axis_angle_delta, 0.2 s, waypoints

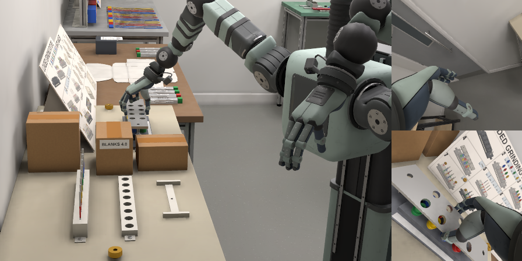R 272 -663 75, 0 1 -100, 91 -41 0, 54, tips 12 5 105, 19 71 105, 5 71 105, -8 36 46. L 470 380 330, 0 0 -100, -97 -23 0, 81, tips 13 10 103, 18 -89 104, 3 -89 105, -11 -90 102. Base. Camera 1155 1148 718, -49 -80 -33, -86 51 4

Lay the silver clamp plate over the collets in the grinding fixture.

right position: 0.0 0.1 0.0; rotation: -0.41 0.60 0.69 0.7; gripper: 3.9; thumb: 0.1 1.9 -0.1; index: -0.1 -1.0 -0.1; middle: 0.1 -1.0 -0.2; ring: 0.0 0.0 0.0
left position: 0.0 0.0 0.0; rotation: -1.00 0.05 0.03 0.1
base: 0.0 0.0 0.0
